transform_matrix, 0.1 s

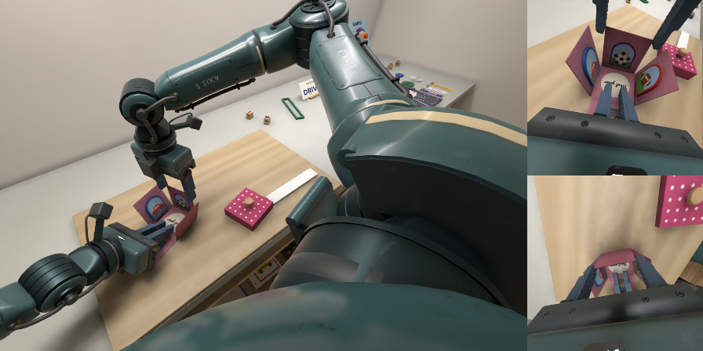R 443 -230 96, 1 0 -100, -98 -18 -1, 72. L 432 -166 28, 16 -84 -52, -98 -19 1, 14. Base. Head -54 45. Camera 77 -65 483, 42 -57 -70, -80 -59 0
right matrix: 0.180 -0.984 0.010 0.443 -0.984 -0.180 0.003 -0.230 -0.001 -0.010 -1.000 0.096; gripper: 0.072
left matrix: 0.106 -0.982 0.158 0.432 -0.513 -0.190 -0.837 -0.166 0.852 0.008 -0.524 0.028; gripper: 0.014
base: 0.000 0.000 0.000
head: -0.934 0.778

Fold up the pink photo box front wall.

right matrix: 0.178 -0.984 0.007 0.438 -0.984 -0.178 0.006 -0.203 -0.004 -0.008 -1.000 0.086; gripper: 0.067
left matrix: 0.110 -0.981 0.157 0.431 -0.519 -0.191 -0.833 -0.159 0.847 0.010 -0.531 0.031
